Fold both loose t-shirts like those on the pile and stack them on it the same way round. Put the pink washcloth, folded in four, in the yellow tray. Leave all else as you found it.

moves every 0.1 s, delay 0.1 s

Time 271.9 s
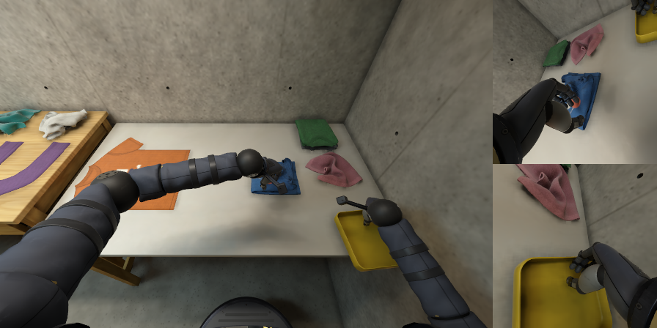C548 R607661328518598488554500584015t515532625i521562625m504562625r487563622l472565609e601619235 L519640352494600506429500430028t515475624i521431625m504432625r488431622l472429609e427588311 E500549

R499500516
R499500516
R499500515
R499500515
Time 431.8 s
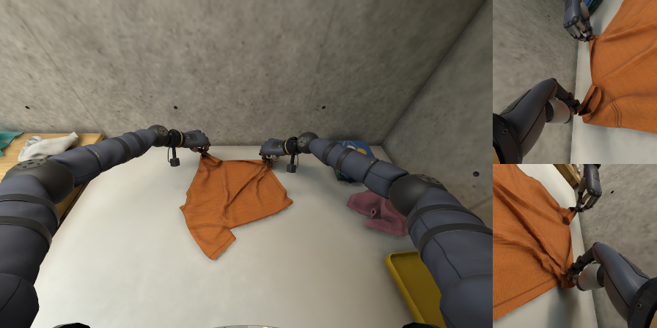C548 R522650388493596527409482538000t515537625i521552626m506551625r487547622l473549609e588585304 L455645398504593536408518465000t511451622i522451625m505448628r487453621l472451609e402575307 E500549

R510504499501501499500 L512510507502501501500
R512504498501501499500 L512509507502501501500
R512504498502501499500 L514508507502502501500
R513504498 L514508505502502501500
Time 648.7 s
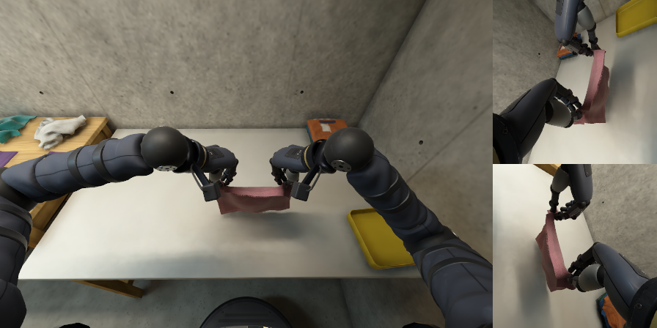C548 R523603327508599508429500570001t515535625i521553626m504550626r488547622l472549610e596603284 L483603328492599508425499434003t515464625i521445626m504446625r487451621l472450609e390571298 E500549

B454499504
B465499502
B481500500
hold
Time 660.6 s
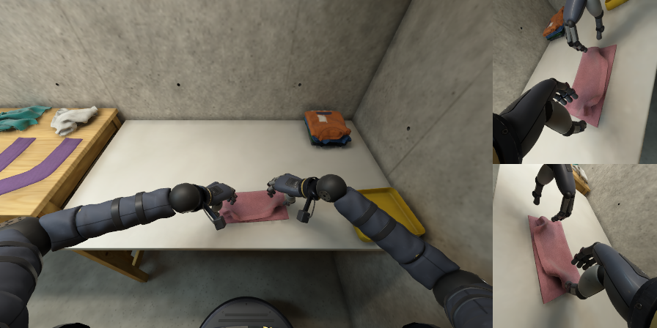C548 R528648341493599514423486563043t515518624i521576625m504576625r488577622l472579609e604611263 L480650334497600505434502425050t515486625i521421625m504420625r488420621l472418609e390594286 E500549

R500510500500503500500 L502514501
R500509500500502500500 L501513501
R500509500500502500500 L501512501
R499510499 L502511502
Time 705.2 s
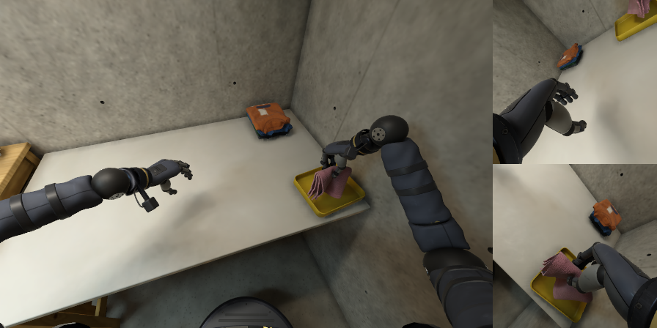C548 R571622350509599486447517583010t514532625i521557626m504557626r488550622l472551609e604607272 L444630346510597523440524424050t515486625i521420626m504421625r488420621l472418609e366570265 E500549

R526502473502501501500
R525502475
R522503478501501501500
R520504481
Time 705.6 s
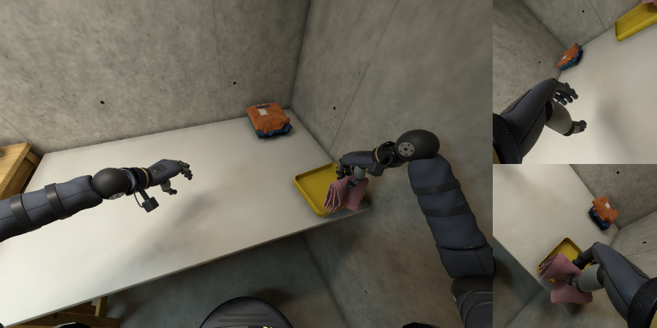C548 R581623339507599488447514584010t514532625i521557626m504557626r488550622l472551609e611607258 L444630346510597523440524424050t515486625i521420626m504421625r488420621l472418609e366571266 E500549

R519506481
R518507480500501500500
R517509481
R516511483499501500500
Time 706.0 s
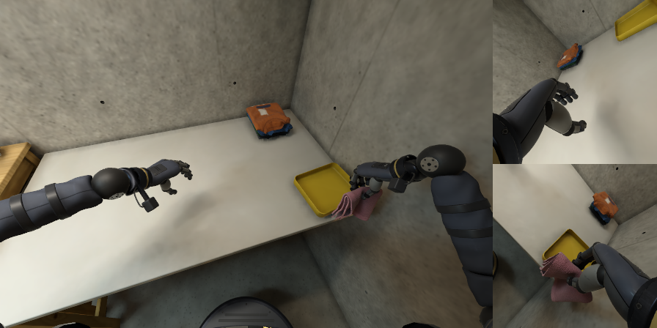C548 R589626331507599489448513585010t514532625i521557626m504557626r488550622l472551609e615606247 L444630346510597523440524424050t515486625i521420626m504421625r488420621l472418609e366571266 E500549

R512514487
R509515492
R505518497500501499500
R502520502
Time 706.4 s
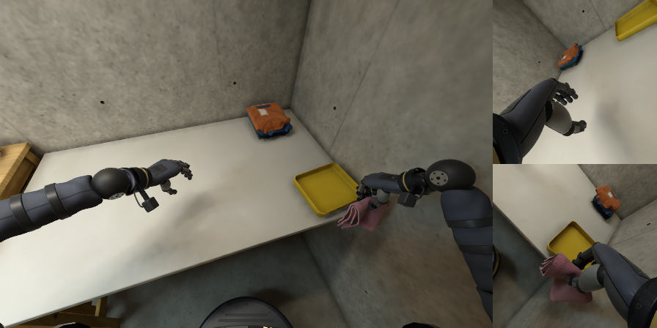C548 R593633327507599488449514585010t514532625i521557626m504557626r488550622l472551609e614607240 L444630346510597523440524424050t515486625i521420626m504421625r488420621l472418609e366571265 E500549

R500520504499500499500
R499518506498500499500e493506505
R498514509498500499500e493506509
R497509511498500498500
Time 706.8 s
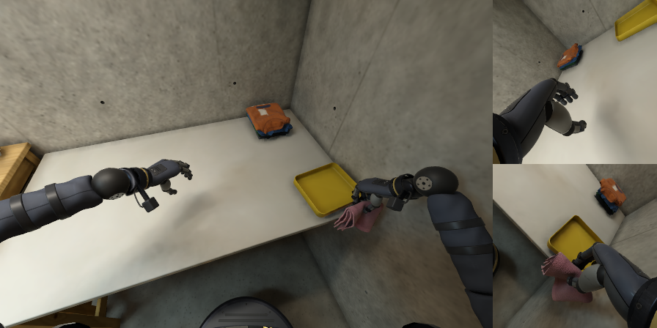C548 R593641329508599485449517585010t514532625i521557626m504557626r488550622l472551609e612610242 L444630346510597523440524424050t515486625i521420626m504421625r488420621l472418609e366571265 E500549

R495506514497500498500
R494505518496500498500
R493505521496500497500
R493504522496500497500
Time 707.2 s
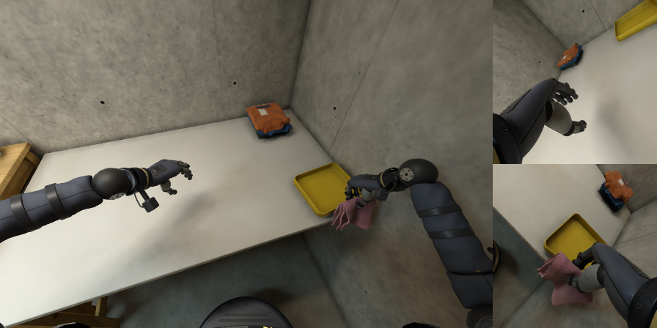C548 R590643337512597480450523583010t514532625i521557626m504557626r488550622l472551609e610610252 L444630346510597523440524424050t515486625i521420626m504421625r488420621l472418609e366571266 E500549

R493503521496500497500
R493503521496500497500
R493504519496500497500
R493504518496500498500
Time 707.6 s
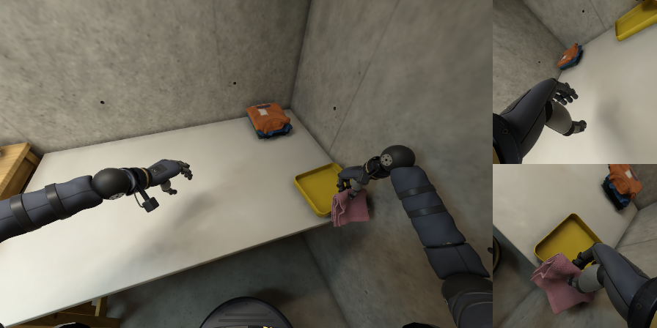C548 R588645345516595473451531582010t514532625i521557626m504557626r488550622l472551609e606609264 L444630346510597523440524424050t515486625i521420626m504421625r488420621l472418609e366571265 E500549

R493504518497500498500
R494504518497500498500
R494504518496500497500
R493503519496500497500
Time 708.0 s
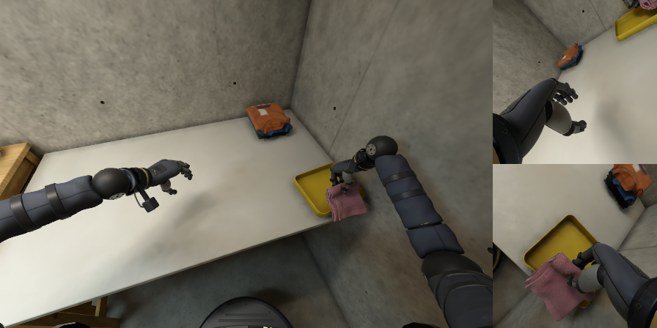C548 R585647353519593468452538580010t514532625i521557626m504557626r488550622l472551609e601608275 L444630346510597523440524424050t515486625i521420626m504421625r488420621l472418609e366571266 E500549

R493503519497500498500
R493502516497500498500
R496501510
hold
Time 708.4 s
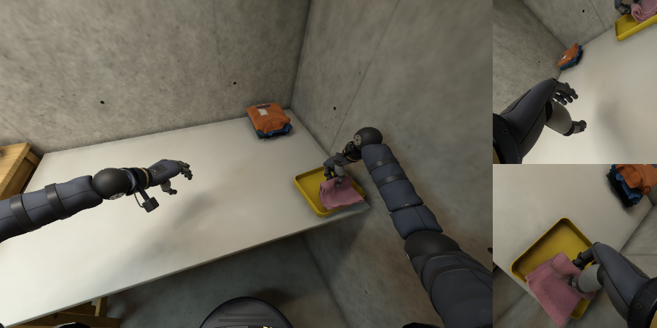C548 R583648360522591463453542578010t514532625i521557626m504557625r488550622l472551609e596605283 L444630346510597523440524424050t515486625i521420626m504421625r488420621l472418609e366571265 E500549

Rm500498500
hold
hold
hold
R500500501
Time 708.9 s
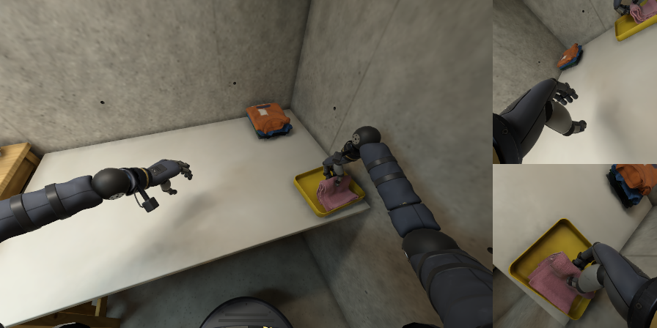C548 R583648360522591464453542578010t514532625i521557626m504556626r488550622l472551609e596606283 L444630346510597523440524424050t515486625i521420626m504421625r488420621l472418609e366571265 E500549

R498502505498500499500
R496503510497500498500
R495504513497500498500
R495505512497500498500
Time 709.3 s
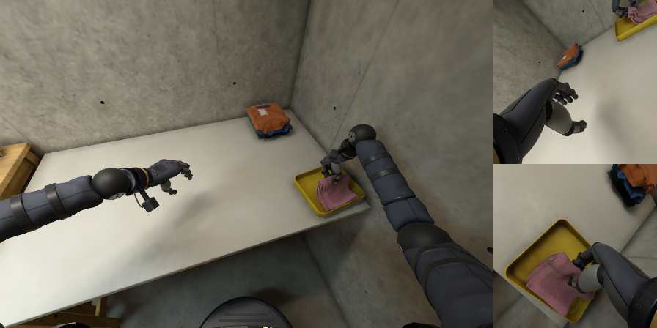C548 R582649363523589461454546576010t514532625i521557626m504556626r488550622l472551609e593604288 L444630346510597523440524424050t515486625i521420626m504421625r488420621l472418609e366571265 E500549

R495505510497500498500
R496505509497500498500
R496506509497500498500
R496506508497500498500
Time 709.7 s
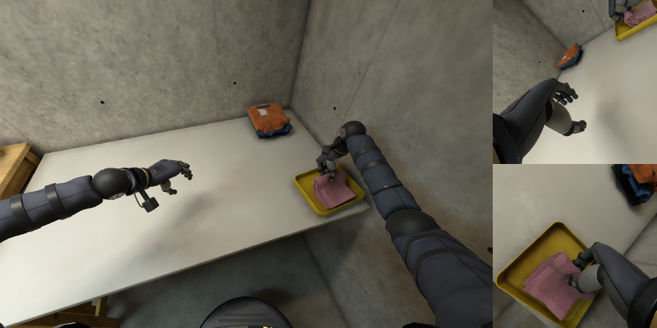C548 R580651367526586456456551574010t515532625i521557626m504556626r488550622l472551609e588601294 L444630346510597523440524424050t515486625i521420626m504421625r488420621l472418609e366571266 E500549

R496507507497500498500
R497507507497500498500
R497509506497500498500
R498508504497500498500
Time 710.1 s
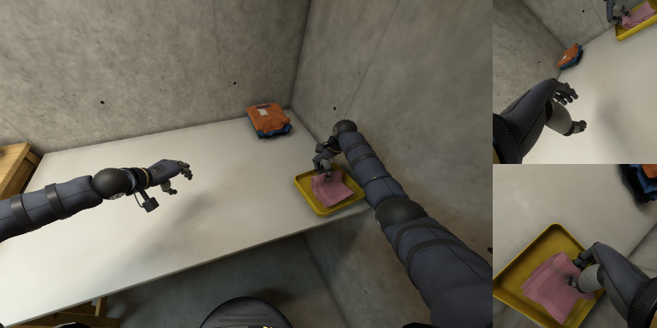C548 R579655370528583452457556571010t515532625i521557626m504556626r488550622l472551609e582597299 L444630346510597523440524424050t515486625i521420626m504421625r488420621l472418609e366571265 E500549

R499505503
hold
R500500500
hold
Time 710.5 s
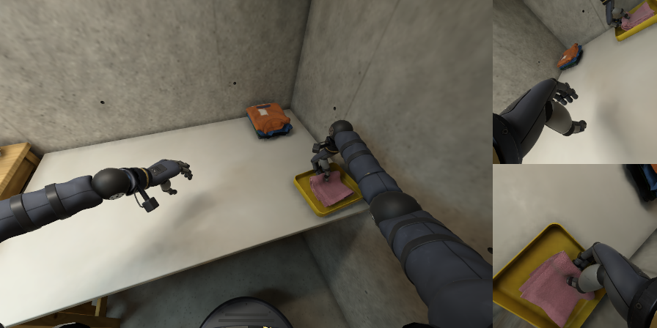C548 R579656371529582451458557570010t515532625i521557626m504556626r488550622l472551609e581596301 L444630346510597523440524424050t515486625i521420626m504421625r488420621l472418609e366571266 E500549

R500499499499500499500
R500496498497500498500
R500493498494501496500
R500491498493502495500
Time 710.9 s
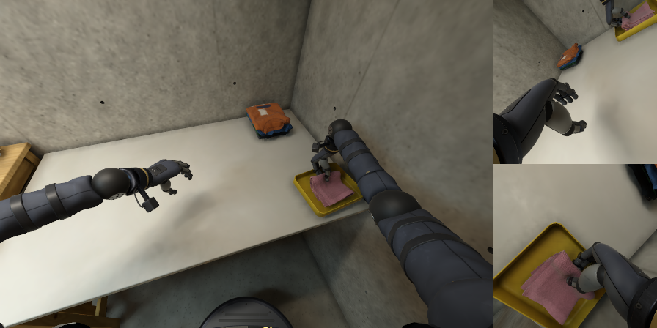C548 R579655370531579447460562568010t515532625i521557626m504556626r488550622l472551609e579594303 L444630346510597523440524424050t515486625i521420626m504421625r488420621l472418609e366571265 E500549

R500491498493502496500
R501491497493501496500
R501491497493501496500
R501494498495501497500
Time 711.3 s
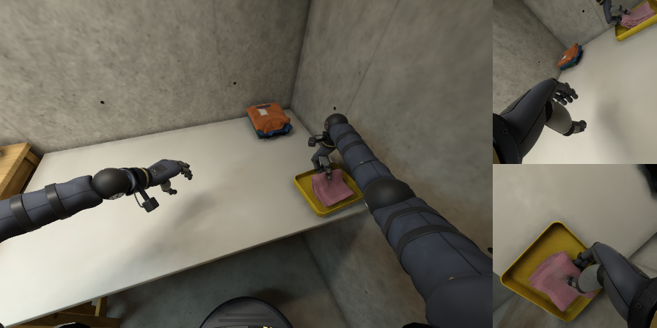C548 R579650369534571438466571562010t515532625i521557626m504556626r488550622l472551609e575589307 L444630346510597523440524424050t515486625i521420626m504421625r488420621l472418609e366571265 E500549

hold
hold
hold
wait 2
R500500500501500500500
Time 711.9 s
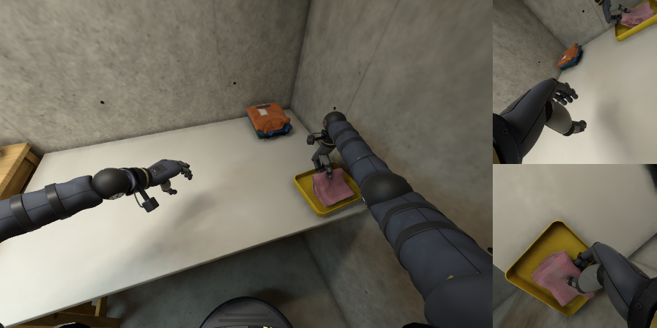C548 R579650368535569437467572561010t515532625i521557626m504556626r488550622l472551609e575588308 L444630346510597523440524424050t515486625i521420626m504421625r488420621l472418609e366571265 E500549

R500499500502500501500t500500499i500503500m500504500r499506501l499506501
R500498501502500502500t500491500i500513501m500513500r499515501l498515502
R499498502502500502500t500484499i500518500m500516499r500526501l499524501
R499498502503500502500t500484499i500518499m500518499r501520500l501522499
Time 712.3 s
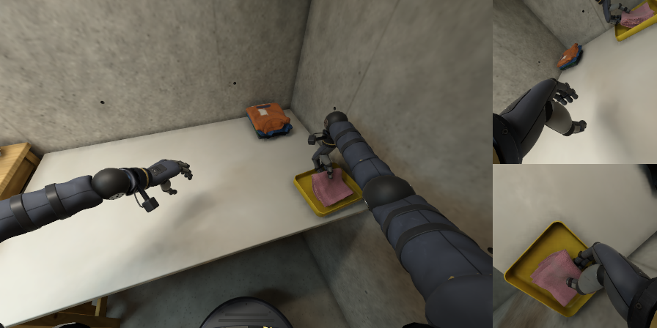C548 R579649369534572439465570563028t515524625i521568626m504567626r487565623l471566611e576589307 L444630346510597523440524424050t515486625i521420626m504421625r488420621l472418609e366571266 E500549

R499497502504500502500t500490499m500513499r501510499l502512499
R500497502504500502500m500507500r500507499l501508499
R499497502504500502500
R499497502504500502500l500503499
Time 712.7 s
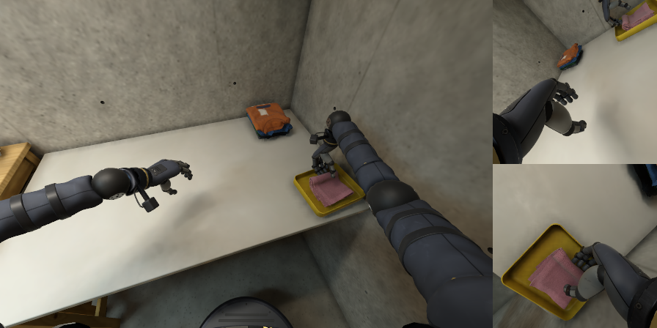C548 R578648370531576443463565567050t515514624i521579625m504579625r487579622l472581610e579592305 L444630346510597523440524424050t515486625i521420626m504421625r488420621l472418609e366571265 E500549

R498496503505500503500
R498495504506500504500
R498494505507499504500
R498494505507499504500
